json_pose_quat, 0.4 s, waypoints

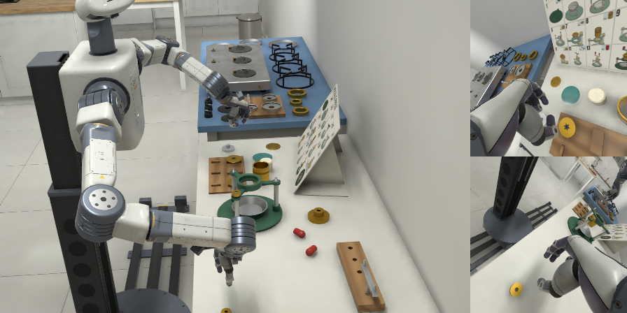R 368 -414 98, 0 0 -100, -26 97 0, 42, tips 15 19 124, 24 75 125, 6 75 125, -10 40 66, -21 39 60. L 441 355 172, 0 0 -100, -70 -72 0, 12, tips 17 -28 107, 17 -66 108, 7 -44 74, -10 -40 66, -21 -39 59. Base. Camera 390 -1559 1047, 1 89 -47, 100 -4 -4
{"right": {"position": [0.368, -0.414, 0.098], "rotation": [0.001, 0.129, -0.992, -0.002], "gripper": 0.042, "thumb": [0.015, 0.019, 0.124], "index": [0.024, 0.075, 0.125], "middle": [0.006, 0.075, 0.125], "ring": [-0.010, 0.040, 0.066], "little": [-0.021, 0.039, 0.060]}, "left": {"position": [0.441, 0.355, 0.172], "rotation": [0.001, 0.926, -0.377, -0.002], "gripper": 0.012, "thumb": [0.017, -0.028, 0.107], "index": [0.017, -0.066, 0.108], "middle": [0.007, -0.044, 0.074], "ring": [-0.010, -0.040, 0.066], "little": [-0.021, -0.039, 0.059]}, "base": [0.000, 0.000, 0.000]}

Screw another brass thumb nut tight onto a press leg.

{"right": {"position": [0.362, -0.461, 0.045], "rotation": [0.002, 0.130, -0.992, 0.001], "thumb": [0.015, 0.018, 0.124], "middle": [0.006, 0.076, 0.125]}, "left": {"index": [0.018, -0.066, 0.108]}}
